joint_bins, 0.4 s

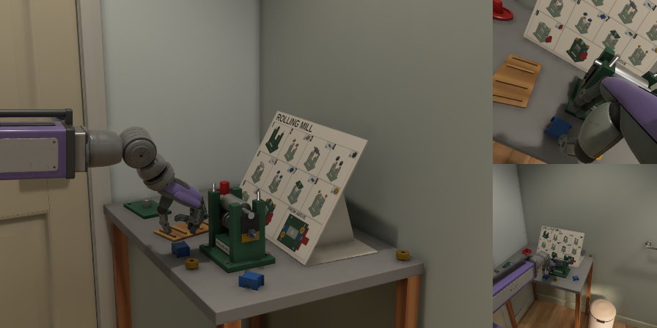R joints 0 86 4 13 -53 -2, 633 60 66, -6 21 -98, 100 3 -5, 38, tips 15 21 122, 24 74 123, 6 74 123, -9 31 78, -18 33 70. Torso joints 618. Base. Camera 265 -1266 555, 36 90 -25, 93 -37 -1

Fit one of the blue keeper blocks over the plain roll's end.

126 122 129 128 135 128 105 128 128 128 128 128 128 128 128 128 128 128 128 128 128 128 128 128 128 128
